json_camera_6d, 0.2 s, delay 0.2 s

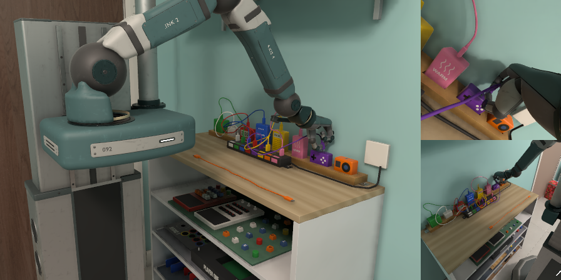R 365 26 1154, 32 88 35, 80 -45 41, 2, tips 19 34 107, 19 57 108, 6 45 63. Base. Camera 376, 1 -97 -24
{"arm": {"position": [0.365, 0.026, 1.154], "rotation": [-0.515, -0.153, 0.843, 0.797, -0.448, 0.406], "gripper": 0.002, "thumb": [0.019, 0.034, 0.107], "index": [0.019, 0.057, 0.108], "middle": [0.006, 0.045, 0.063]}, "base": [0.000, 0.000, 0.000]}

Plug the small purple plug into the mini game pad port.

{"arm": {"position": [0.365, 0.029, 1.155], "rotation": [-0.513, -0.152, 0.845, 0.798, -0.448, 0.404], "gripper": 0.000, "thumb": [0.019, 0.041, 0.103], "index": [0.020, 0.050, 0.104], "middle": [0.007, 0.045, 0.063]}, "base": [0.000, 0.000, 0.000]}
